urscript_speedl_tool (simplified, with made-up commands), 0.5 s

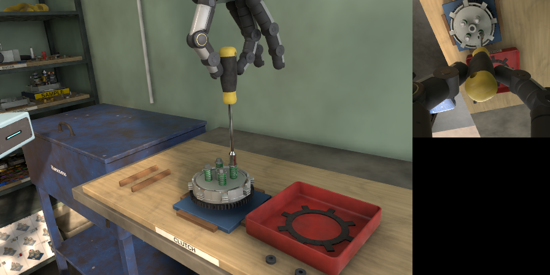R 36 64 593, 0 100 0, 86 0 51, 27, tips 0 -27 175, 30 95 176, 0 24 177, -30 94 176. Camera 371, -2 32 95, 100 7 0

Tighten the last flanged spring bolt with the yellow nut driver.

speedl(in_tool([-0.002, 0.000, -0.001, 0.00, 0.00, 1.63]), a=5)
rq_move(234)
set_thumb([0.000, 0.000, 0.000])
set_index([0.000, 0.000, 0.000])
set_middle([0.000, 0.000, 0.000])
set_ring([0.000, 0.000, 0.000])
